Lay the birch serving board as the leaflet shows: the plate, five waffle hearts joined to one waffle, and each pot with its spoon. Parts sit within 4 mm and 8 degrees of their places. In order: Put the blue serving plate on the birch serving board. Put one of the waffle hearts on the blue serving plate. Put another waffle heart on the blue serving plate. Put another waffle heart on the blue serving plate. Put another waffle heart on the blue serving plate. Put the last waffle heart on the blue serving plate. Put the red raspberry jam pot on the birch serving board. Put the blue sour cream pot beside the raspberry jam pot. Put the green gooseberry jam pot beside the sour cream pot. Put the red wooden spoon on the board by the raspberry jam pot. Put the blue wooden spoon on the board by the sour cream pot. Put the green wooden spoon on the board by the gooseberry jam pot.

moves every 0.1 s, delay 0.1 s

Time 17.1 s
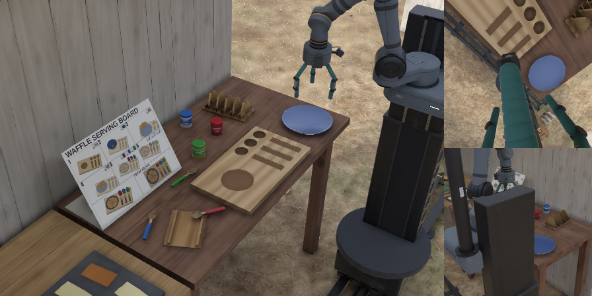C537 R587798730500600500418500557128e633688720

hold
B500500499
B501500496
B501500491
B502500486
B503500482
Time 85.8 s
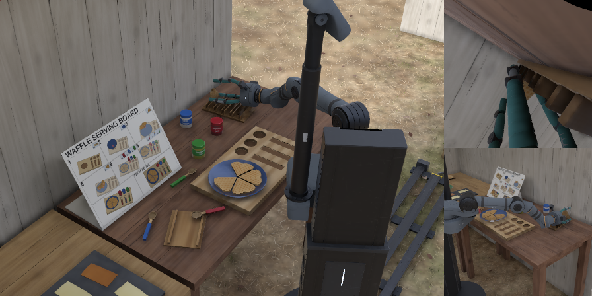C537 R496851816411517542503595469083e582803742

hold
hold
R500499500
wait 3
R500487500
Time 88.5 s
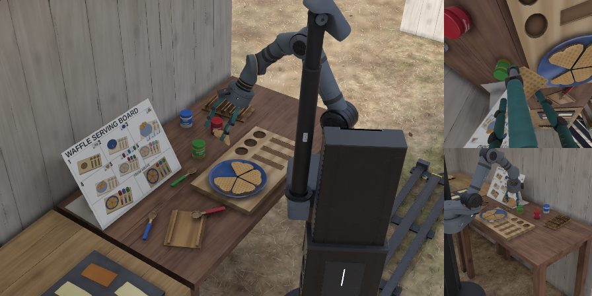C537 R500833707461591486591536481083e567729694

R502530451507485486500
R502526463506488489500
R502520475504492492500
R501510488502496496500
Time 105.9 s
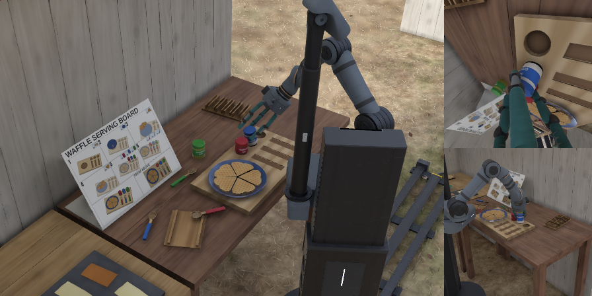C537 R528845734436576489574565514059e599743712

R499501500499500504500
R503501500499500507500
R505502501499500508500
R505503501499500507500
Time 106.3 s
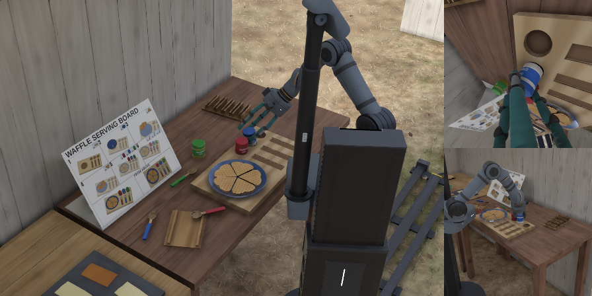C537 R528845734431571489570570513059e602747713

R503505501499500505500
R502505501
hold
R500501500500500499513
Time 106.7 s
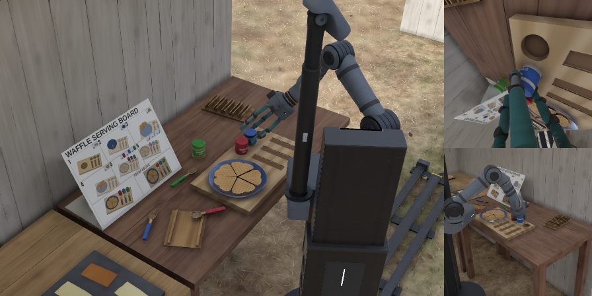C537 R530847734426567488565575512059e603750715

hold
R500501500500500500500
hold
hold
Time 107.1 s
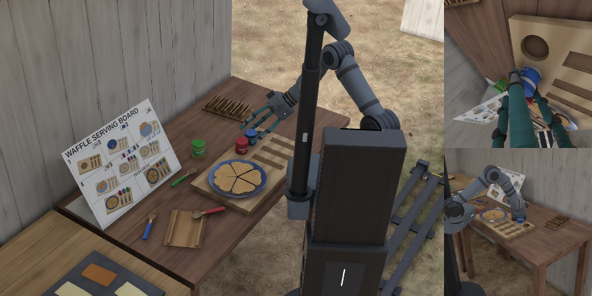C537 R529848734427567488566574512072e603750715

hold
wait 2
R510491501
R519481503
R519473503501500500500
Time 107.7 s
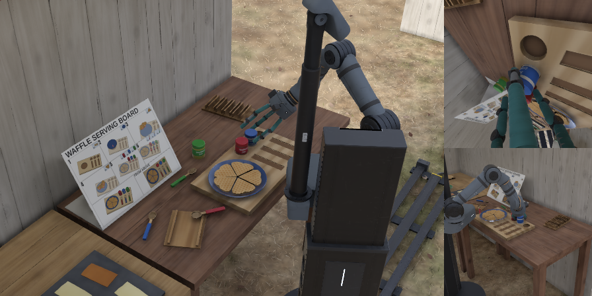C537 R533844735427567488566574513072e607747713

R508470500502499501508
R484468495503498501500
R462468490504497500500
R446476485
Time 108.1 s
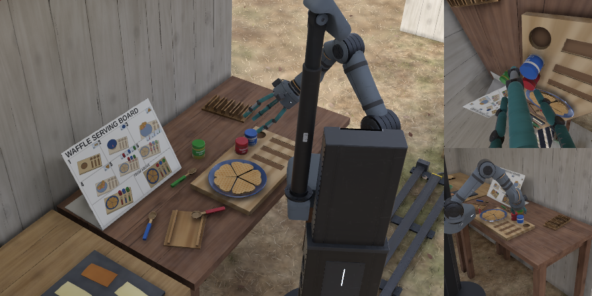C537 R529830733426567490565574517080e607739707

R441486484502499499500
R440498484500500498500
R441506485498501498500
R446516486497502498500
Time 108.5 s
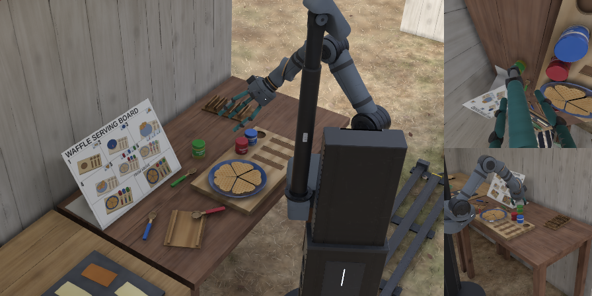C537 R503828726428569489567572518080e590739705

R455523488497502497500
R470524492498502497500
R482521496499502498500
R492512499
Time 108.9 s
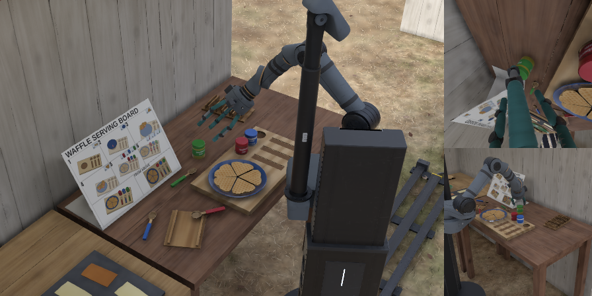C537 R489837722431572488570570513080e576745707

R498504500500501500500
hold
hold
R493509499500500499500
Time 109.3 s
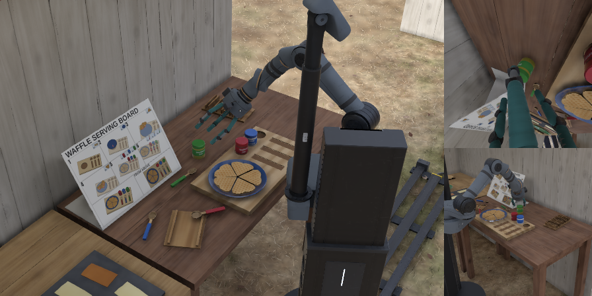C537 R488838722431572488570570513080e575746707

R486518497
R481522496
R482521497
R484517497
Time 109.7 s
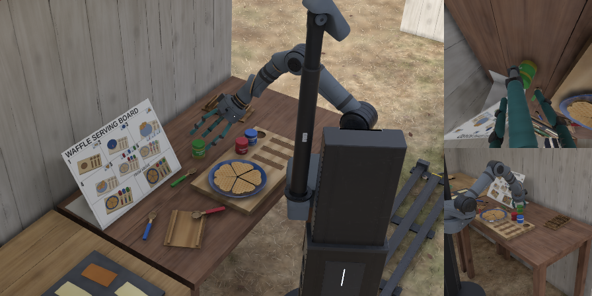C537 R481847721432572488571569513080e568752708

R487513498
R493507499
R498502500
hold
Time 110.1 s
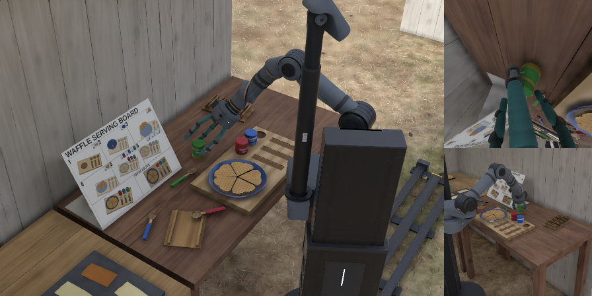C537 R478850720432572488571569513080e565756708

R500500500500500500476
hold
R500500500
hold
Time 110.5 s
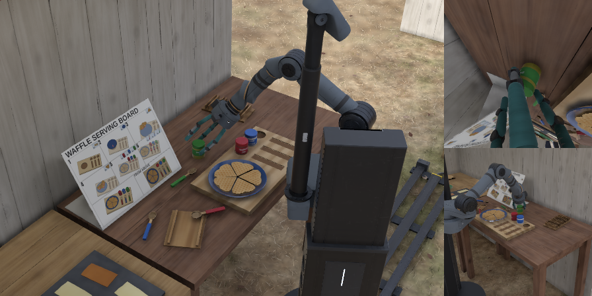C537 R478850720432572488571569513066e565756708

hold
hold
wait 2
R500489500500500500507
R501477503
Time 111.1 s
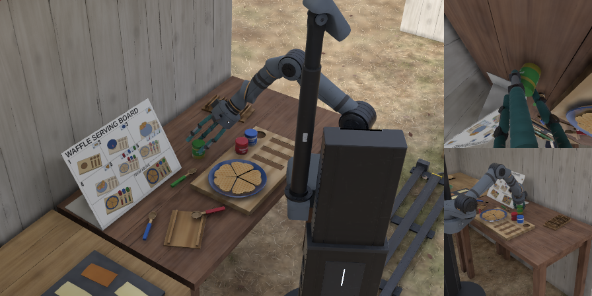C537 R478849720432572488571569513059e565755708

R502466512
R505462522
R514463530
R524465533
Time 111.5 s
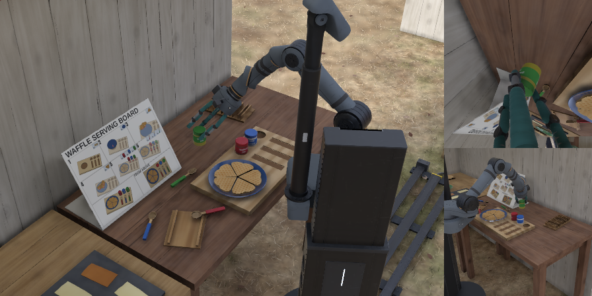C537 R481834728432573488571569513059e569745710

R534470532
R540476531
R545484528
R549490526
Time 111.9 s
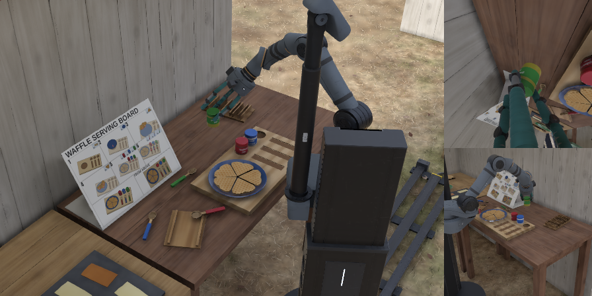C537 R497824741432572488571569513059e582740713

R553497522500500501500
R554504517
R554512512
R552518508
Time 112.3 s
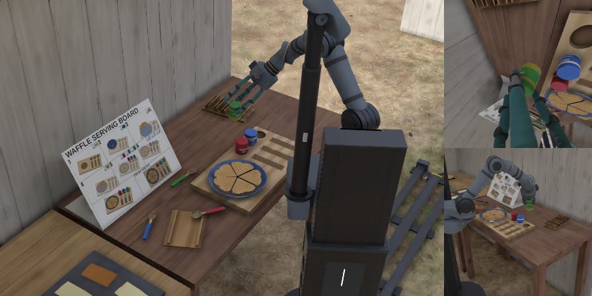C537 R520825749431572488570570513059e597739716

R546524502
R539527497
R529524494
R520518495
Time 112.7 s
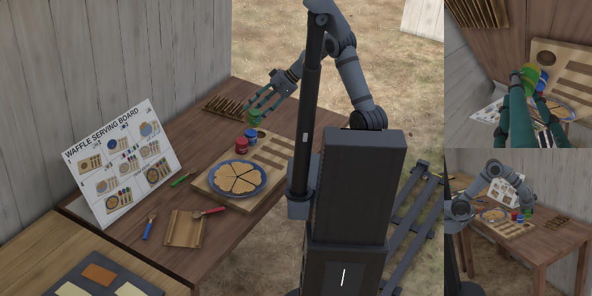C537 R537835749431571488570570513059e606742719

R510510497
hold
hold
R500499500
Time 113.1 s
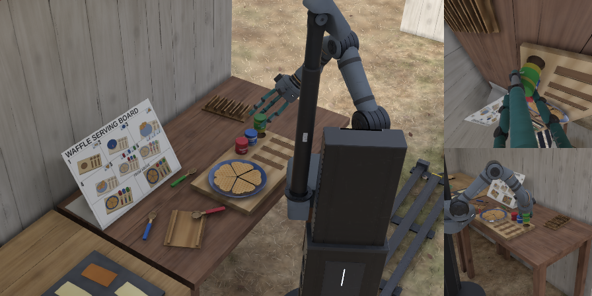C537 R539838748431572488571570513059e607742720

R501500500
R499505500501500496500
R498511499502500492500
R496513498502500490500
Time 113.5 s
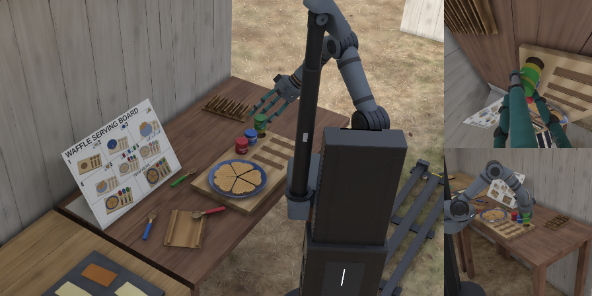C537 R539840748436576489574565514059e605742719

R497511499502501492500
R499508500502500495500
R500505500
R498503500500500500500
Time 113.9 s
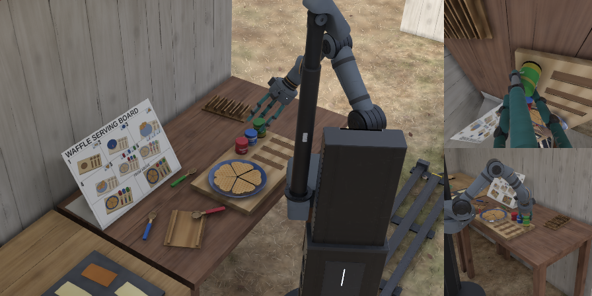C537 R538844747442581491580559515059e601742719

R497501499
R499500499499500504500
R503500500499500507500
R506502502499500508500
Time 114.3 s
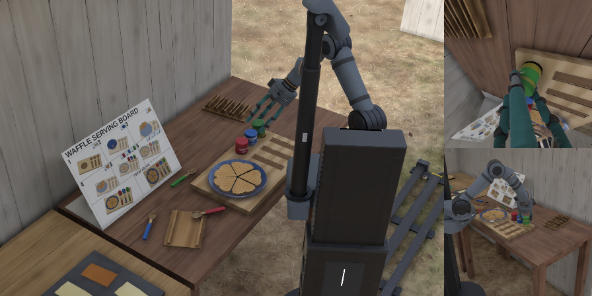C537 R538845747438578490576563514059e602744720

R505504502499500508500
R502505501
R501505500
hold
